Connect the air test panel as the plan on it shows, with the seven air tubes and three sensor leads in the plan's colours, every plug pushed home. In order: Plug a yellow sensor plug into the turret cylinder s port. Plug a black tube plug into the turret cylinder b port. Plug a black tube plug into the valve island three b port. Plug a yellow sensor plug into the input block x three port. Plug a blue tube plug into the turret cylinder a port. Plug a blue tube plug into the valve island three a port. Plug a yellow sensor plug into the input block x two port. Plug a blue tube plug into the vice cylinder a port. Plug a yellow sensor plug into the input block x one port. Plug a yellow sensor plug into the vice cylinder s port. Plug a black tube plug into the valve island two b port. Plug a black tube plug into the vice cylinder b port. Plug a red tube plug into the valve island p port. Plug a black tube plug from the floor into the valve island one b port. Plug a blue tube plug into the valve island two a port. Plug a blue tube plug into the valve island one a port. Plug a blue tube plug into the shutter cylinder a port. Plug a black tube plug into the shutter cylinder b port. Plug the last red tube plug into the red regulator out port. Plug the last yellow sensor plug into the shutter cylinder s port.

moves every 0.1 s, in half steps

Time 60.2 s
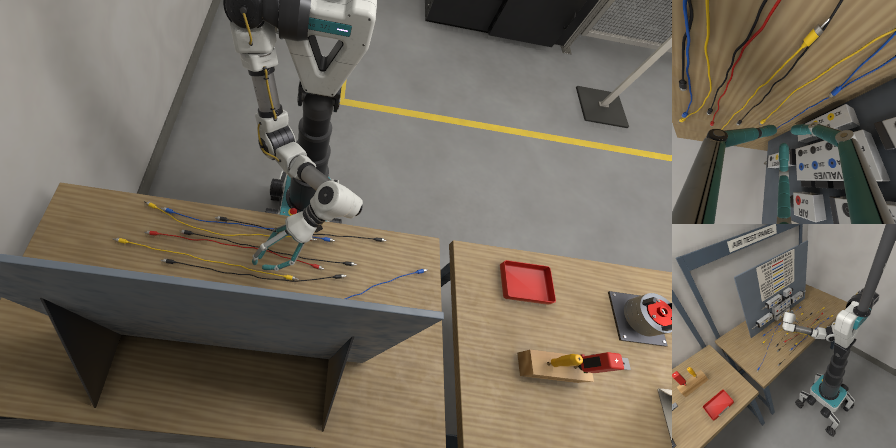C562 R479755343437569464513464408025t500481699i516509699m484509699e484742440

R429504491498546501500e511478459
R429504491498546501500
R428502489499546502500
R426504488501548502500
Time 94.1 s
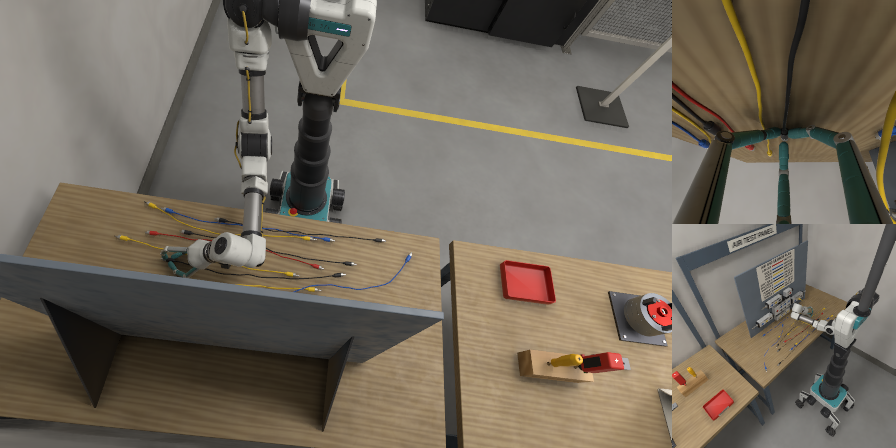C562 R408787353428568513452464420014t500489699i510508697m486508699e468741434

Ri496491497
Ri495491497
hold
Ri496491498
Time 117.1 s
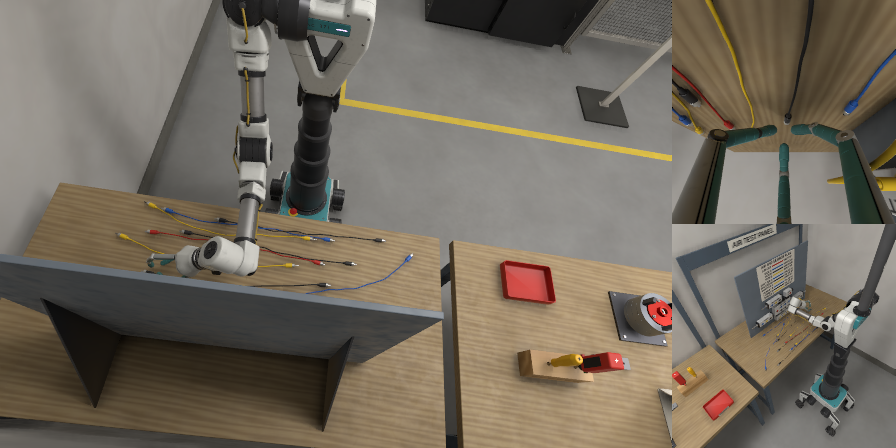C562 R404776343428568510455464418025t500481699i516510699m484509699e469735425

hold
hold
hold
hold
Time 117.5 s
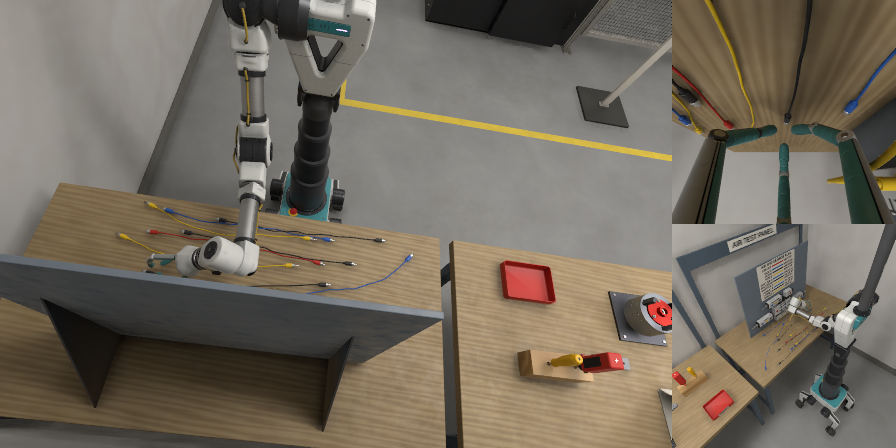C562 R404776342427568510455464418025t500481699i516510699m484509699e469735424

hold
hold
hold
hold
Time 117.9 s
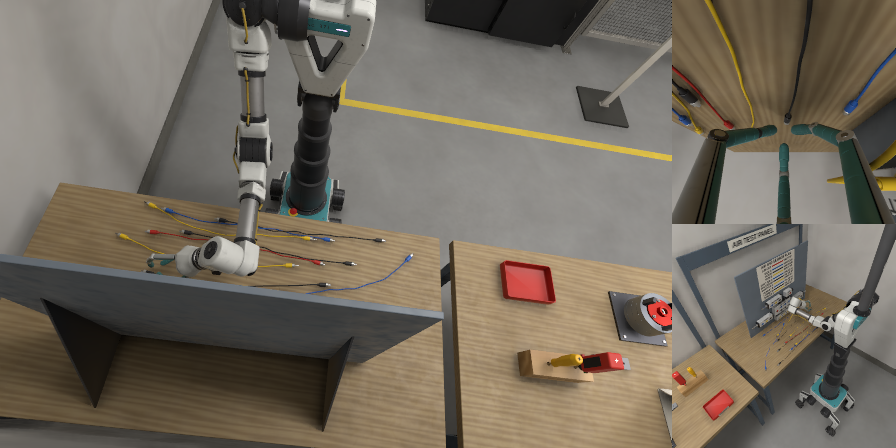C562 R404776342427568510455464418025t500481699i516510699m484509699e469735424

hold
hold
hold
hold
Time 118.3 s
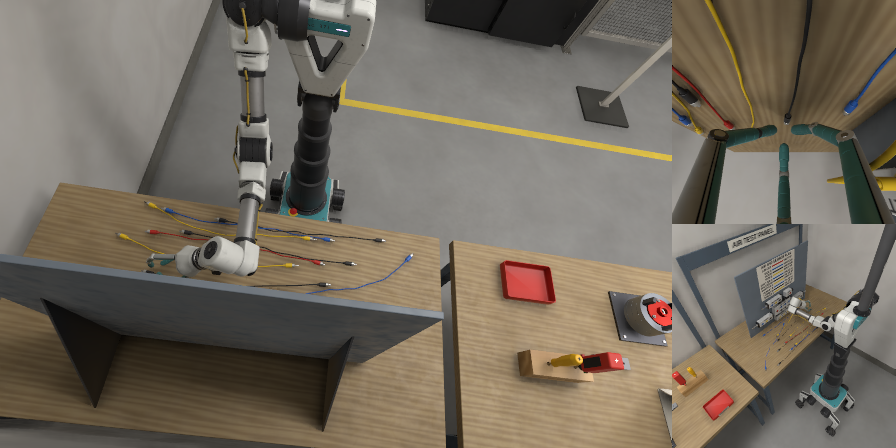C562 R404776342427568510455464418025t500481699i516510699m484509699e469735425

hold
hold
R492504500500504500500
R479512498498510501500
R462524496498516501500
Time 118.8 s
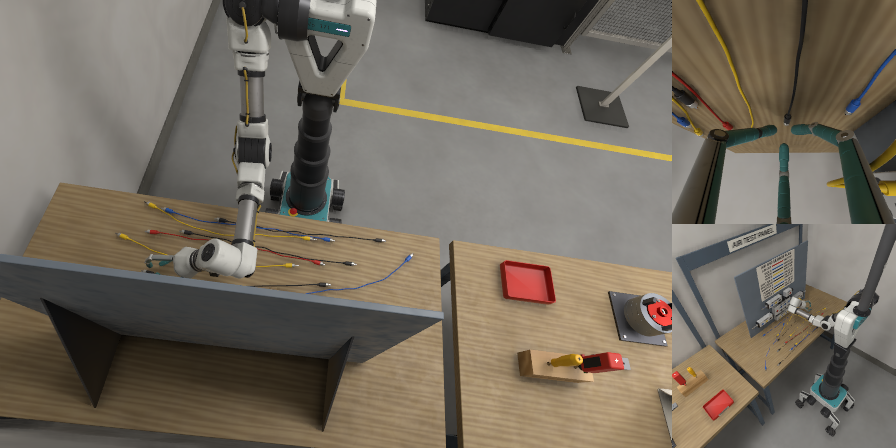C562 R403777342428568511453464419025t500481699i516510699m484509699e468735423

R451534495500520500500
R453542497500518500500
R466542497500512500500
R483536499
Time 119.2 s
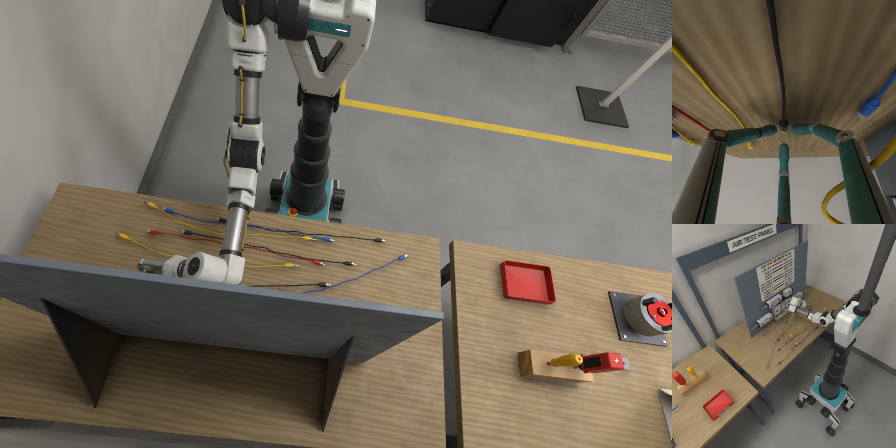C562 R394785342429568519445464425025t500481699i516510699m484509699e464730417

R494524502
R501512502
hold
R502506501i500499500
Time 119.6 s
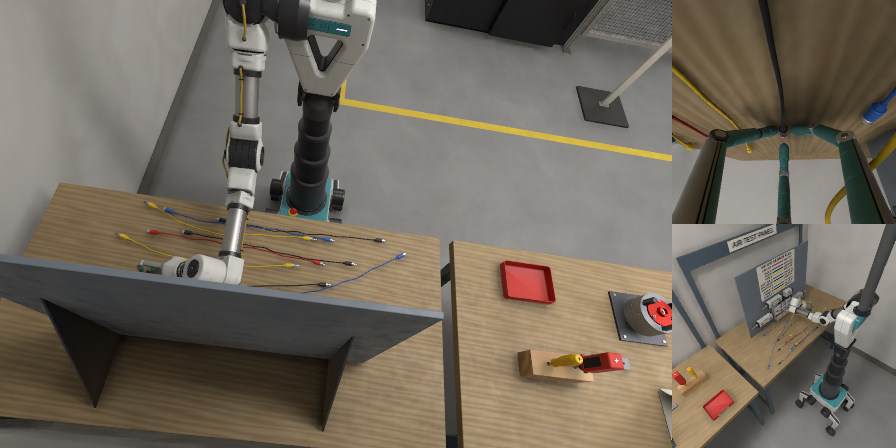C562 R394786342429568519445463425024t500483699i516510699m484509699e463729416

Rt500498501
Rt500497501
Ri501499501
Rt500496501
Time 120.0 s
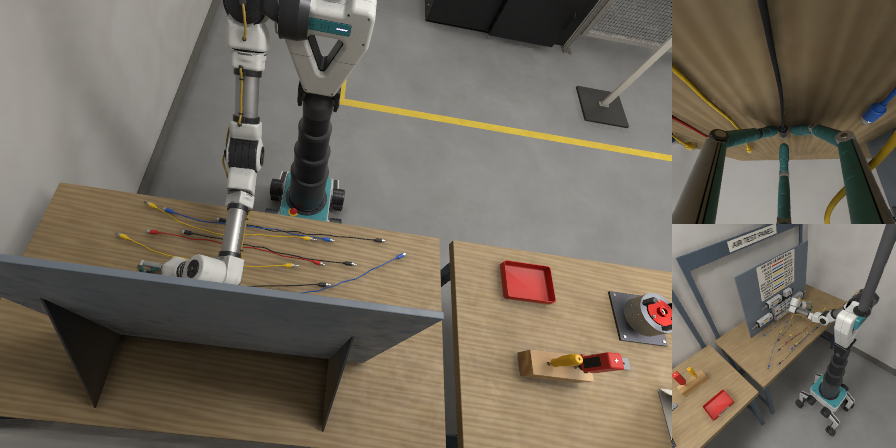C562 R394786342429568519445463425023t500483699i515510699m484509699e463729416

hold
Ri502499500
hold
Rt500496502i503499500
Rt500495502
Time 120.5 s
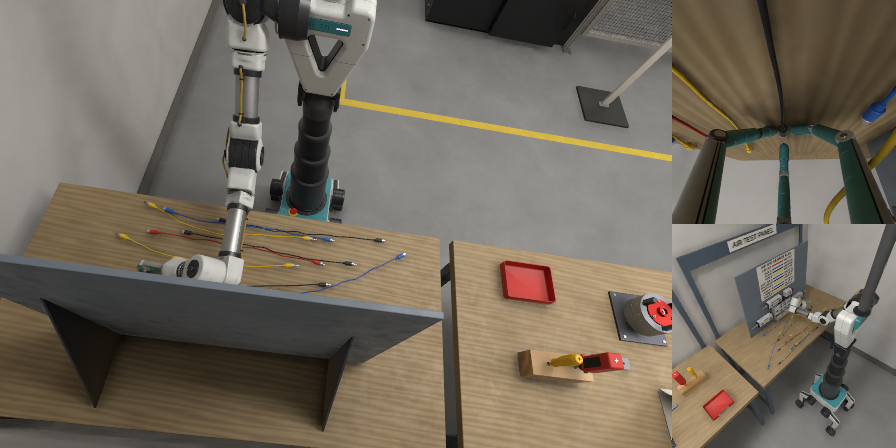C562 R394786342429568519445463425023t500482699i516509699m484509699e463729416

hold
hold
Rt500514498i482490493m503498500
hold
hold
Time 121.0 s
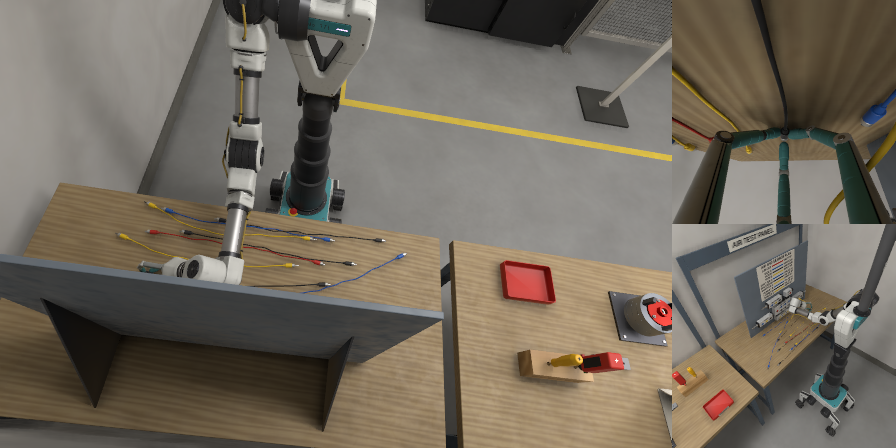C562 R394787341429568519445464425012t500489699i507509697m487508699e463729416

Rt500505499i493489496
Ri497489497
Ri499489498
Ri500490498
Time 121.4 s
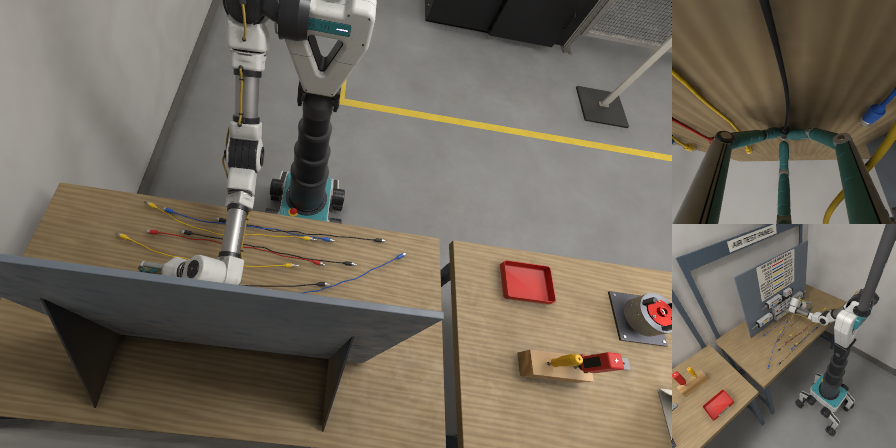C562 R394787341429568519445463425012t500489699i507508697m487508699e463729416

hold
Ri500492499
hold
hold
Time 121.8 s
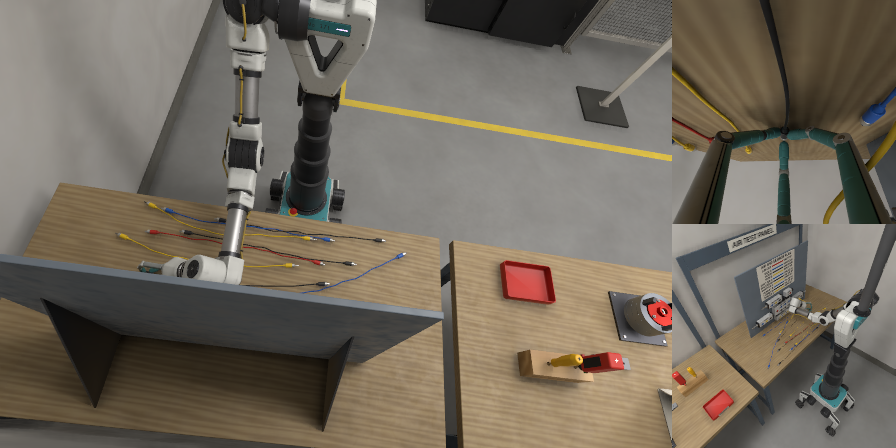C562 R394787341429568519445463425012t500489699i507508697m487508699e463729416

hold
hold
R501500504
R501496504
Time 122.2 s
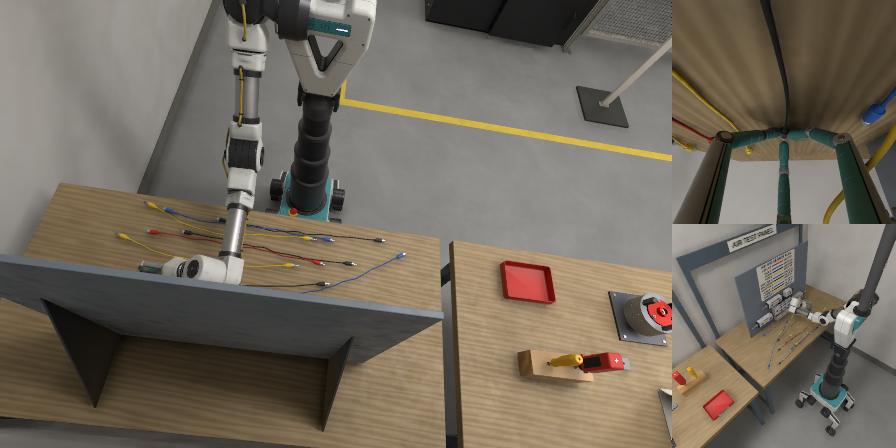C562 R394787341429568519445463425012t500489699i507508697m487508699e463729416

R501488504
R501480504500502500500
R501476504t500508498
R502478501t500508498i495495498
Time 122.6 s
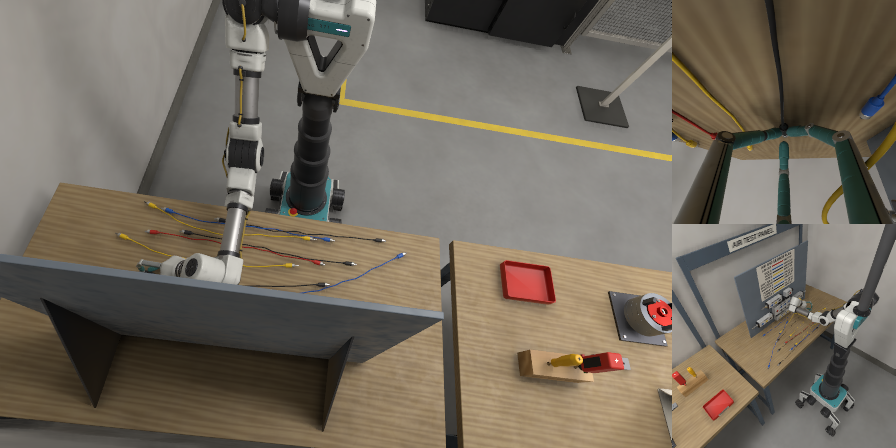C562 R394784342429568519444463425012t500491699i511505698m487508699e463730416

R502484501t500508498i492496497
Rt500507499i491495496
Ri491493496
Ri491493496
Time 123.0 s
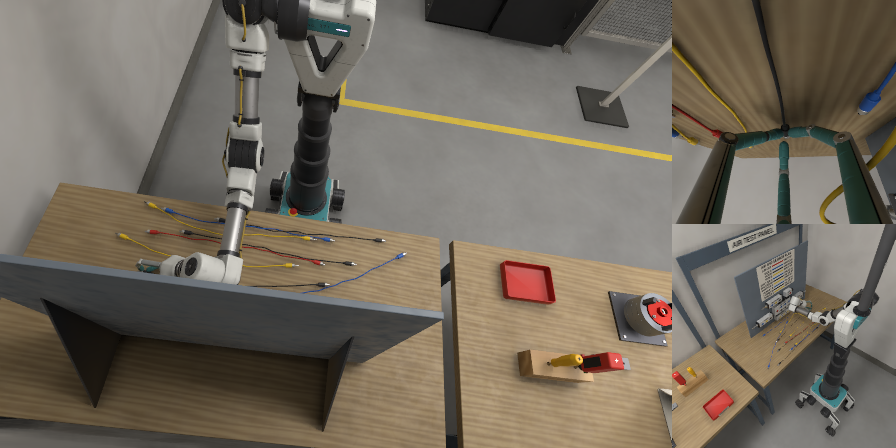C562 R394783342429568519444463425011t500493700i511507698m487508699e463730416

R502496501
hold
hold
hold
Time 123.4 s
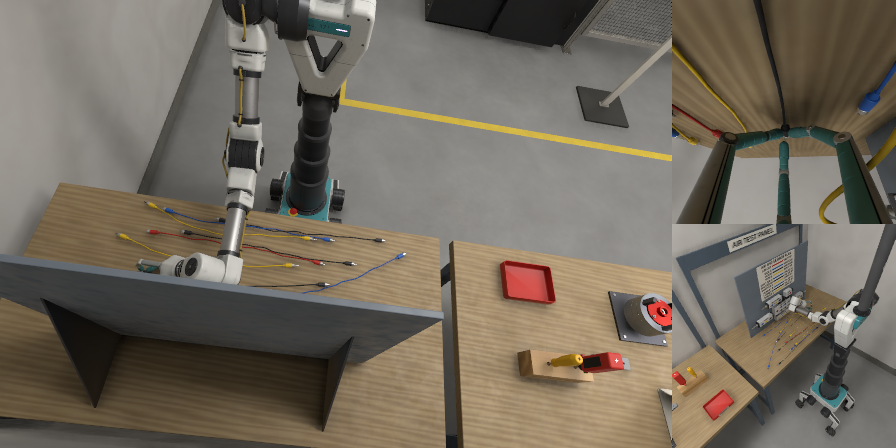C562 R394783342429568519444463425011t500493700i511508698m487508699e463730416

hold
hold
hold
hold
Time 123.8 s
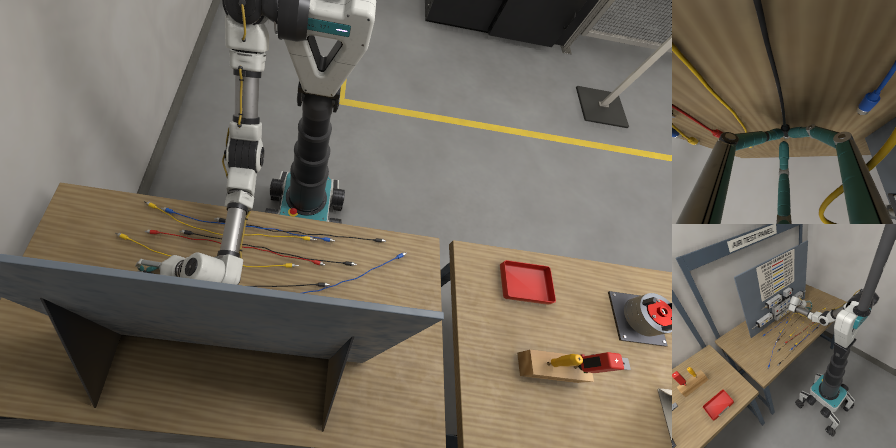C562 R394783342429568519444463425011t500493700i511508698m487508699e463730416

hold
hold
hold
hold
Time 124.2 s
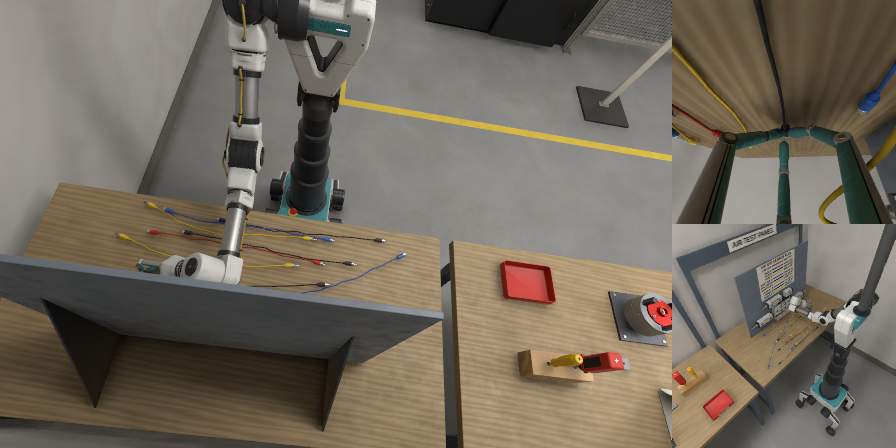C562 R394783342429568519444463425011t500493700i511508698m487508699e463730416

hold
hold
R501504502502500499500
R501510502506500498500
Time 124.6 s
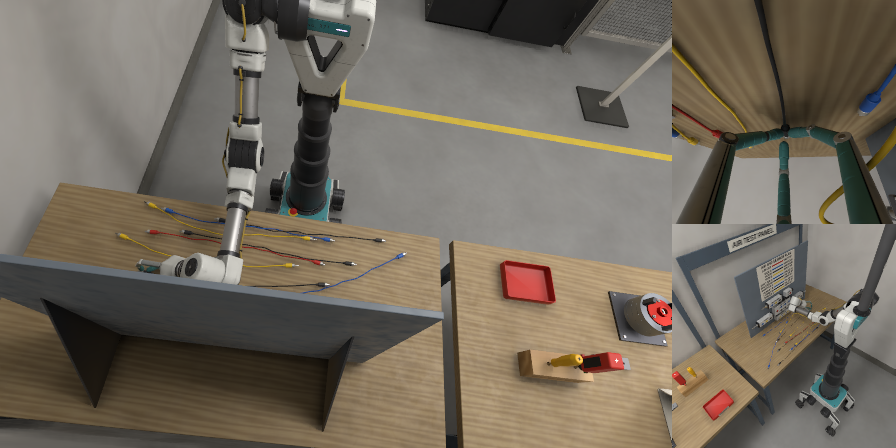C562 R394784342429568520444464425011t500493700i511508698m487508699e463729416

R501512502
R502510499506500498500
R502506499
hold
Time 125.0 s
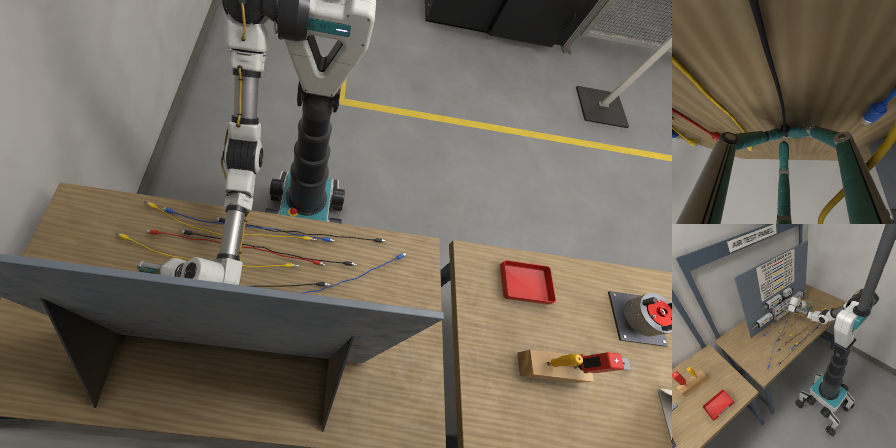C562 R394786342430568522444467424011t500493700i511508698m487508699e463728414

hold
hold
Rt500492500i502499502m501499500
Rt500489499i504500502m499500500
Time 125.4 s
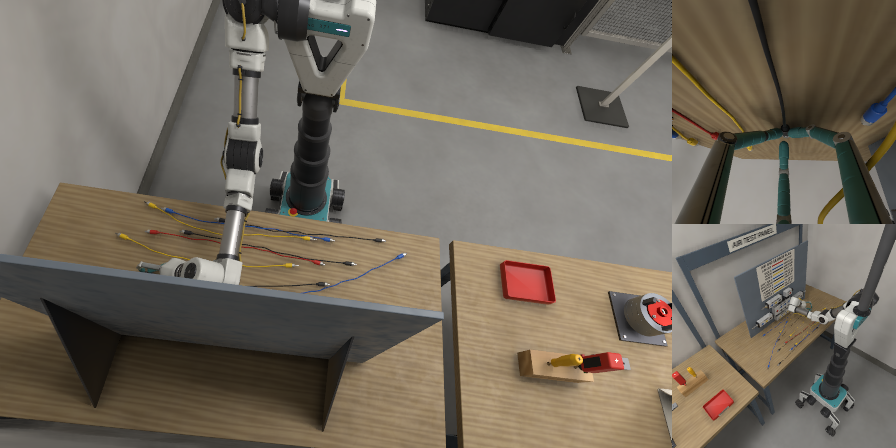C562 R394786341430568522444467424013t500489700i511508699m487507699e463727414

Rt500489499i505500502
Rt500496500i504500501
Rt500501501i501500500
Ri499500500
